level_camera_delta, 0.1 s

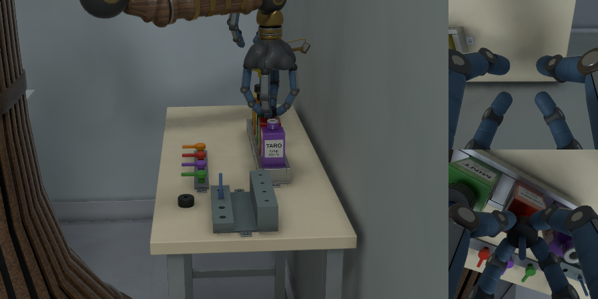R 110 498 1697, 0 100 0, -26 0 -97, 30, tips 0 -25 179, 24 0 178, 0 25 179, -26 0 178. L 72 409 2151, -1 100 0, -73 0 68, 50, tips 0 35 178, 35 0 178, 0 -35 178, -35 1 178. Base. Camera 656, 0 34 94, 100 1 0

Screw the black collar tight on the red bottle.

R500500499500508500485t500512494i484501492m498482491r517499491 L500500500500500500501t500500500i501500500m500500500r500500500 B500500500
